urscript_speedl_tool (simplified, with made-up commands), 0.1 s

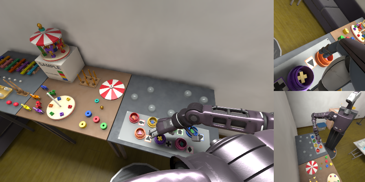R 113 601 184, 0 100 0, -100 0 -9, 81, tips 12 -11 103, 20 89 104, 5 90 106, -8 34 55, -18 33 50. Base. Head -20 54. Camera 679, 0 81 58, 100 0 0

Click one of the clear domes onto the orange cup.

speedl(in_tool([-0.126, 0.016, 0.010, -0.01, 0.00, 0.39]), a=5)
rq_move(25)
set_thumb([0.000, 0.051, 0.008])
set_index([0.000, -0.050, 0.005])
set_middle([0.000, -0.057, 0.000])
set_ring([0.000, 0.000, 0.000])
set_little([0.000, 0.000, 0.000])
set_base([0.000, 0.000, 0.00])
set_head([0.00, 0.00])
